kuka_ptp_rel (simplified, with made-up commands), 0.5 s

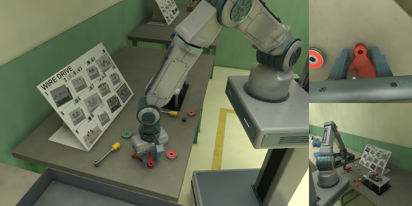R joints -36 51 -17 106 30 27 65, 510 193 32, -1 0 -100, 92 39 -1, 36. Torso joints 594. Base. Camera 512 746 677, -3 -81 -58, -100 4 -1

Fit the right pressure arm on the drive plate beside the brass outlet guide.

PTP_REL {A1 0.66, A2 1.62, A3 0.83, A4 -0.52, A5 0.52, A6 -1.24, A7 -0.51}
